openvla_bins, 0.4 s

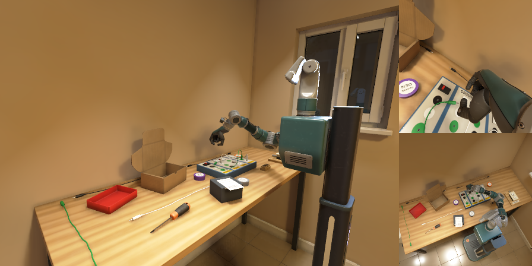R 109 84 1260, -10 99 7, -73 -12 67, 13, tips 18 28 107, 17 66 108, 7 44 74, -10 40 66, -21 39 60. Base. Camera 453, 2 -99 -16

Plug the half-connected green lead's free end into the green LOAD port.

127 179 137 145 123 112 34 128 128 128 128 128 128 128 128 128 128 128 128 128 128 128 128 128 128
